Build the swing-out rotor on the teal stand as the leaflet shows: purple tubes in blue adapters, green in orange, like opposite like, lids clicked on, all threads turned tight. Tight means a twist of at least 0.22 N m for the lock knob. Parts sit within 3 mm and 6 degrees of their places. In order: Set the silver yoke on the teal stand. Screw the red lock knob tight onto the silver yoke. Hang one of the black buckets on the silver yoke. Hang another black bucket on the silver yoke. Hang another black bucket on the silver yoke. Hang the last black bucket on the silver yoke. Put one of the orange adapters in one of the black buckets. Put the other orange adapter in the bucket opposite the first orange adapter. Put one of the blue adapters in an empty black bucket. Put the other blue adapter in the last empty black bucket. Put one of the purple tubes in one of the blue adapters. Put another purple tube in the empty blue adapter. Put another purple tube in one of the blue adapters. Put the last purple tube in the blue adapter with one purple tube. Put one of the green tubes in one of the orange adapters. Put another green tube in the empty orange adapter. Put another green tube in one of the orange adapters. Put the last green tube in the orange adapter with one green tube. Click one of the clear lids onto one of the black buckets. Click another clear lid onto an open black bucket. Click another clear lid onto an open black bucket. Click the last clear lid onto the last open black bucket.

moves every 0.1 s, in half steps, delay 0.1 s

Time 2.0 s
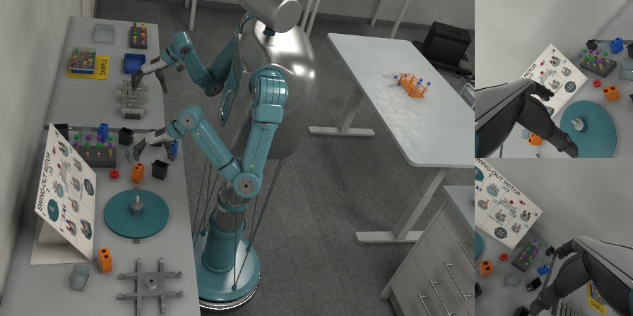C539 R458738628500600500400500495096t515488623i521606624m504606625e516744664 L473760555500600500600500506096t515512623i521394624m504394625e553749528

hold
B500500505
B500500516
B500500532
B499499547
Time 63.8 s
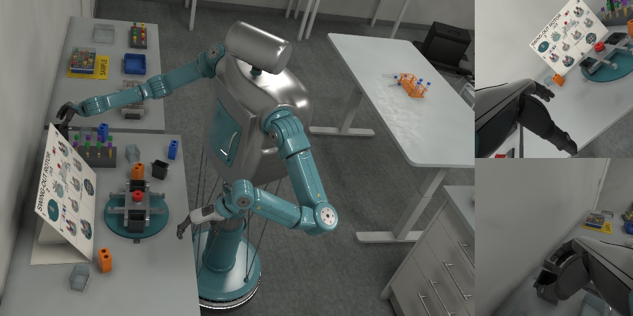C539 R368803641442579479466500594056t515511624i522582625m504582625e464761668 L517776489500600500599500515096t515510624i521398625m504397625e610750495

hold
hold
R500518500
R500538500t500503500i499497500m500497500
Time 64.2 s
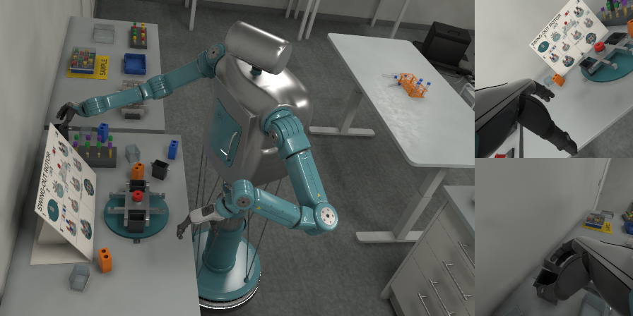C539 R368803641442579479466500594056t515511624i522582625m504582625e464761668 L517776489500600500599500515096t515510624i521398625m504397625e610750495

R500548500t500509500i499492500m500492500
R500542497500498500500t500512500i500488500m500488500
R501526498t500512500i500488500m500488500
R500510500t500502500i500499500m500501500
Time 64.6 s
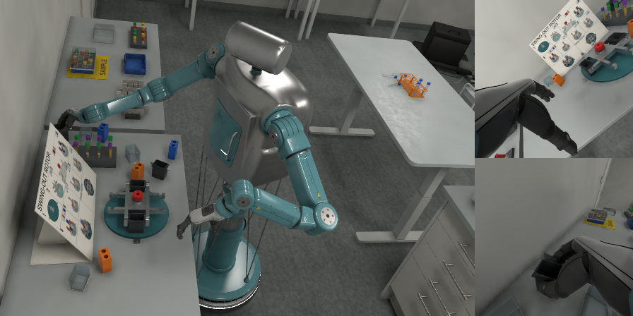C539 R368813640442579478465500594036t515521624i521572626m504572625e465763664 L517776489500600500599500515096t515510624i521398625m504397625e610750495

Rt501511497i500493498m500499499
Rt502527491i499483494m500494497
Rt504538485i499475491m500488496
Rt503529490i499480493m500491497
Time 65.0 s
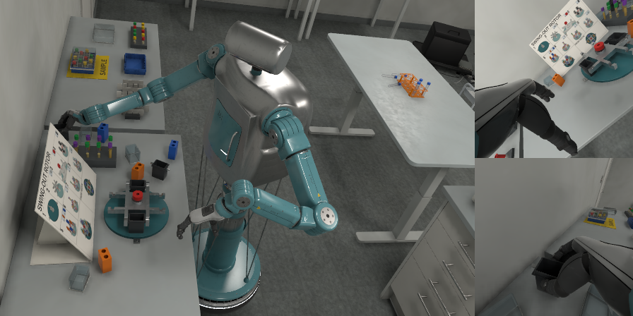C539 R368813640443579478465500594033t515524623i521571625m504572624e465763664 L517776489500600500599500515096t515510624i521398625m504397625e610750495

Rt502526492i500480494m500490497
hold
Ri500480495m501490498
hold
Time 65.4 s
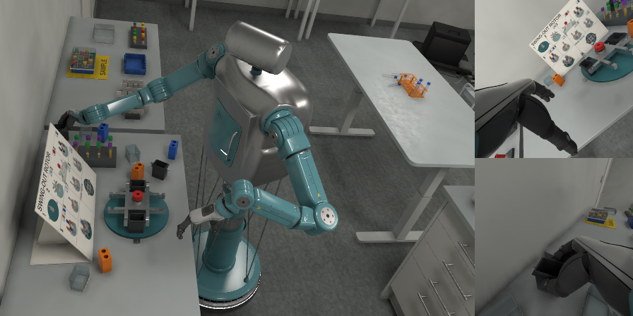C539 R368813640442579478465500594032t515524624i521571625m504572624e465763664 L517776489500600500599500515096t515510624i521398625m504397625e610750495

hold
R500474500t503524493i499482495
R500444500t503523493m500491497e492488524
R500410500i499483495m500492497
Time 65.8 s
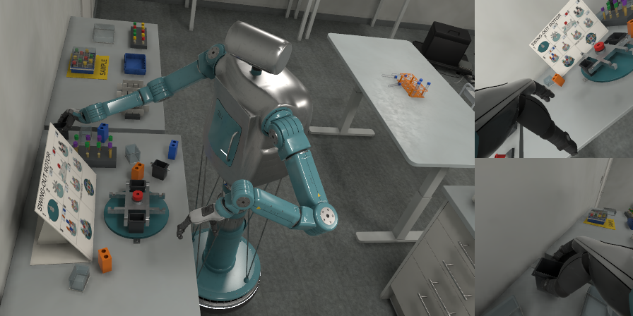C539 R368810640442579478465500594032t515524624i521570625m505571625e465763665 L517776489500600500599500515096t515510624i521398625m504397625e610750495

R502390497
R515384487500494500500t503527491i499481494m500491497
R530394470501486498500t503530490i499478493m500489497
R552422449501476498500t503532489i499477493e501492528
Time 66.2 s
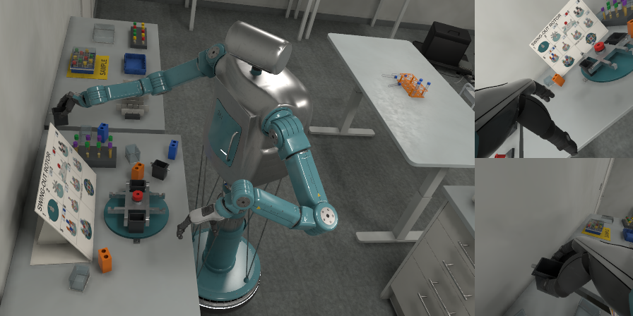C539 R371785637443579476461500592032t515524624i521570625m504571625e463758672 L517776489500600500599500515096t515510624i521398625m504397625e610750495

R571450428501468498500e508502526
R582478417503462500500e514514521
R586494412502460501500e517520513
R587504410500458500500t503530489i500479493e518520506
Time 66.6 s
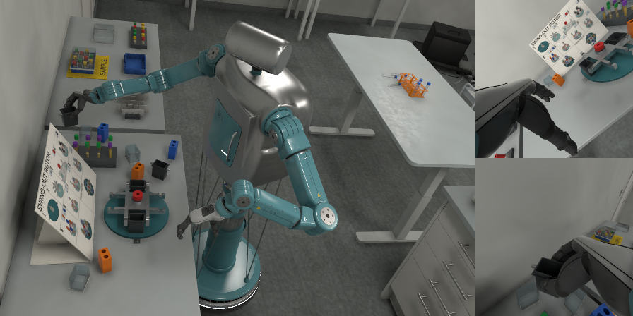C539 R385778623450579466442498581032t515524624i521570625m504571625e464759676 L517776489500600500599500515096t515510624i521398625m504397625e610751495

R585506409500458500500t503529490e517518498
R582508407501460498500e513516490
R579508404501460498500t503528491i499480494m500491497e509514482
R576508402502460501500e507514475
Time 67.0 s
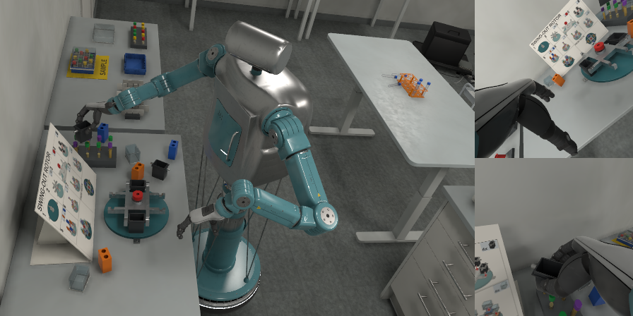C539 R402779603461580453421498561032t515523624i522570625m504571625e468763676 L517776489500600500599500515096t515510624i521398625m504397625e610750495

R573506402502460501500e503514470
R570504400500460500500e501510463
R567506397500458500500e502508458
R564506395500460500500i499481494e501506453
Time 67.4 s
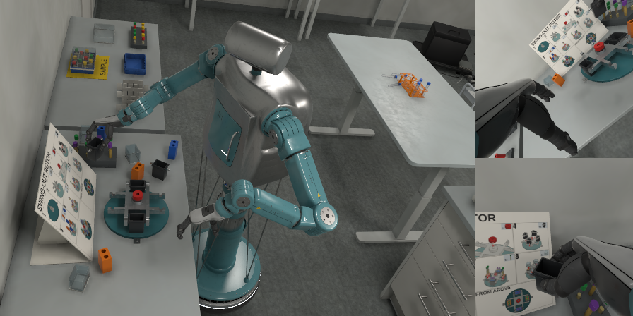C539 R418781582476580445407497536032t515523624i522570625m504571625e469766669 L517776489500600500599500515096t515510624i521398625m504397625e610751495

R562506394500460500500t503527491e500504447
R560504392499460502500e498500443
R559506394499460502500e500498442
R555516403499464502500e504498445
